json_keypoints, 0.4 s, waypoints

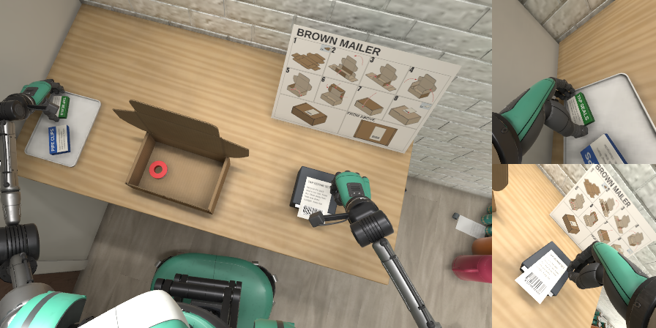R 426 -339 993, 0 0 -100, 99 10 0, 0, tips 14 42 123, 22 51 126, 4 49 125, -13 50 122, -27 53 109. L 623 504 874, 1 1 -100, -99 -13 -1, 78, tips 15 -1 124, 21 -96 125, 4 -92 125, -12 -93 122, -27 -86 110. Base. Camera 244 -129 1874, 25 3 -97, 12 -99 0
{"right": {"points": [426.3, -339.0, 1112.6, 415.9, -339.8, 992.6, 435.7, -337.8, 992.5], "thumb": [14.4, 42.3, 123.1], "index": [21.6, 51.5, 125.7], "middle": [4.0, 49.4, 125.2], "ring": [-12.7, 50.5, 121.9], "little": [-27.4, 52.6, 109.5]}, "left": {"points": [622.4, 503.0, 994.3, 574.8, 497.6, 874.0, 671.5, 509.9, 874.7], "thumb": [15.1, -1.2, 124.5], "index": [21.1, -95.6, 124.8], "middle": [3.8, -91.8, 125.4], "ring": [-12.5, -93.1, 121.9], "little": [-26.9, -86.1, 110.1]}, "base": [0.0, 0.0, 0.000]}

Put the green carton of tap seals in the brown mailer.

{"right": {"points": [426.5, -338.3, 1112.8, 416.0, -339.3, 992.9, 435.9, -337.3, 992.8], "thumb": [15.4, 44.3, 122.9], "index": [21.5, 49.0, 124.7], "middle": [3.9, 49.1, 124.8], "ring": [-12.7, 51.0, 121.9]}, "left": {"points": [622.6, 503.0, 991.4, 585.0, 498.8, 871.6, 658.8, 508.2, 871.2], "thumb": [14.7, -5.4, 124.5], "index": [21.1, -87.8, 125.3], "middle": [3.8, -86.2, 125.0], "ring": [-12.5, -86.5, 121.8], "little": [-27.3, -86.2, 109.0]}, "base": [-0.1, -0.1, 0.000]}
